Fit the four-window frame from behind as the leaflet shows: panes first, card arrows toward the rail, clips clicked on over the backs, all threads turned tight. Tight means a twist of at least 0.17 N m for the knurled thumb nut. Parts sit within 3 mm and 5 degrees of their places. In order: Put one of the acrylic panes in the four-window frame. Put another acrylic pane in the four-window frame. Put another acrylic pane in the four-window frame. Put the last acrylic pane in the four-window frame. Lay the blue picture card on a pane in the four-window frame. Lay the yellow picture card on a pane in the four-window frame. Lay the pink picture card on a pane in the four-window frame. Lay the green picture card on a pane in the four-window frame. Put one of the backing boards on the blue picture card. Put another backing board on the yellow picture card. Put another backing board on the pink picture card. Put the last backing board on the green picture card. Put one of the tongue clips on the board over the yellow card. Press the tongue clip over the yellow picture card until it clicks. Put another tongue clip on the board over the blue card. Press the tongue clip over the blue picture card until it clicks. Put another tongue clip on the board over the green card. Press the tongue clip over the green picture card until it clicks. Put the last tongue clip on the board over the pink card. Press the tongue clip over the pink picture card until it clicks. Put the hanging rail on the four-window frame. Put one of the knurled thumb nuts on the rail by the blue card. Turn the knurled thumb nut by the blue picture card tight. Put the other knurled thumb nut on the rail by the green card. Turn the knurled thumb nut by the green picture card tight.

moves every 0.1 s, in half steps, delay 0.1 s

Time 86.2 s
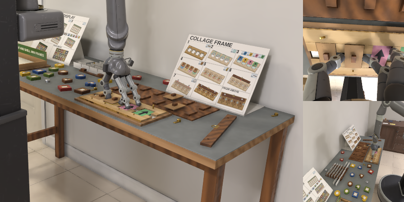C519 R469629636500600500575500434052t500462676i530608669m500537678r470608669e454463628

R501502498t500502500m500498500
Rt500499500m500499500
R500500500t500498500m500501500
Rt500497500m500503500
R500496500
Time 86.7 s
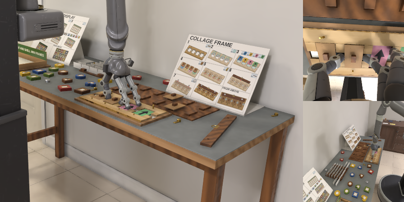C519 R469630636500600500575500434055t500460676i530608669m500538678r470608669e454463628

Rt500498500i500504498r500504498
Ri500510493r500510493
Ri500511491r500512491
Ri500510492r500511492
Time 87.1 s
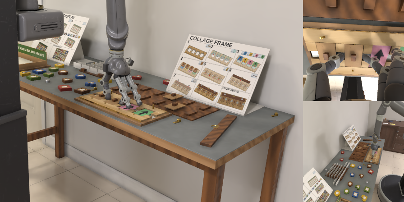C519 R469629636500600500575500434058t500459676i530615665m500540678r470614665e454463627

Ri500507494r500507494
R500496500r500504496
R502478501500498500500i500502498
R505462503500490500500r500502499
